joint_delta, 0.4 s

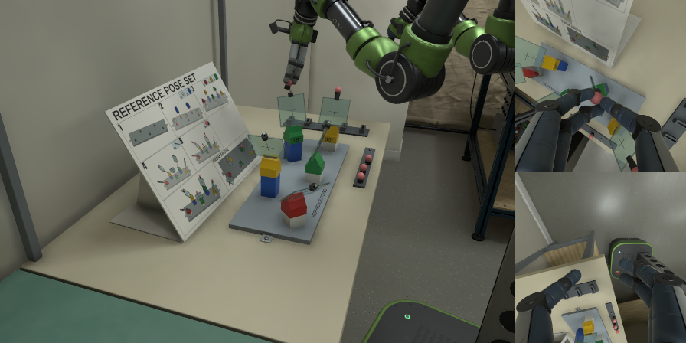R joints 41 -4 120 30 -90 142, 397 -413 181, -4 10 -99, -99 -10 3, 54, tips 0 -36 145, 12 35 146, -12 35 146. L joints -24 13 108 2 -94 146, 525 66 230, 3 35 -94, 59 -76 -26, 0, tips 0 8 143, 12 -16 146, -12 0 143. Torso joints 769. Base. Camera -48 1041 550, 51 -72 -47, -82 -57 0

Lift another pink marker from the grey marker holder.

R498501499499500501501t500500500i500501500m500501500 L501488494501518498500t500495498i500517492m500489504 B500500500
